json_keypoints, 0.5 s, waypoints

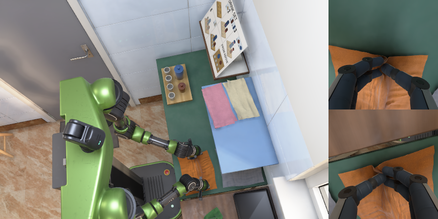R 395 -104 29, 0 0 -100, -99 16 0, 0, tips 0 -3 141, 12 6 144, -12 7 143. L 394 98 30, 0 0 -100, 100 6 0, 0, tips 0 5 141, 12 -8 144, -12 -7 144. Base. Camera 366 -329 1825, -6 40 -91, 98 -16 -13
{"right": {"points": [394.9, -104.2, 149.5, 404.6, -105.6, 29.4, 384.8, -102.4, 29.5], "thumb": [0.0, -3.3, 140.6], "index": [11.5, 6.5, 143.9], "middle": [-11.5, 6.7, 143.5]}, "left": {"points": [394.4, 97.2, 149.8, 404.4, 98.1, 29.8, 384.5, 96.9, 29.8], "thumb": [0.0, 5.0, 140.5], "index": [11.5, -7.7, 143.7], "middle": [-11.5, -7.2, 143.8]}, "base": [0.0, 0.0, 0.000]}

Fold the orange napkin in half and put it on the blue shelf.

{"right": {"points": [386.8, -92.9, 249.1, 406.2, -95.4, 130.3, 386.4, -92.8, 128.7], "thumb": [0.0, 11.7, 132.6], "index": [11.5, -6.5, 137.8], "middle": [-11.5, -6.7, 137.5]}, "left": {"points": [385.2, 97.3, 249.5, 404.4, 98.1, 130.6, 384.5, 96.9, 129.0], "thumb": [0.0, -9.1, 132.8], "index": [11.5, 4.6, 137.9], "middle": [-11.5, 6.3, 137.7]}, "base": [-0.1, 0.9, 0.000]}
